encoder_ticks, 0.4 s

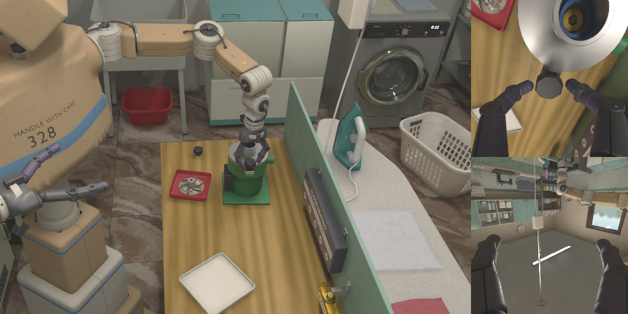R joints 40 65 0 118 -50 39 0, 363 -211 619, 23 97 -7, -97 24 4, 126, tips 0 -74 146, 0 74 147. L joints 89 46 -108 68 -72 6 -13, 435 437 203, 0 0 -100, 59 80 0, 43, tips 0 30 146, 0 -29 147. Torso joints 705. Base. Camera 926 -703 1226, -34 70 -63, 88 47 5
2498,2789,2044,3394,1482,2495,2047,126,0,-74,146,0,74,147,3062,2574,821,2824,1223,2118,1896,43,0,30,146,0,-29,147,705,0,0,2048

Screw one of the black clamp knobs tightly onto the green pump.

2492,2790,2046,3395,1484,2495,2044,126,0,-74,146,0,74,147,3055,2573,828,2818,1222,2115,2490,43,0,30,146,0,-30,147,707,0,0,2048
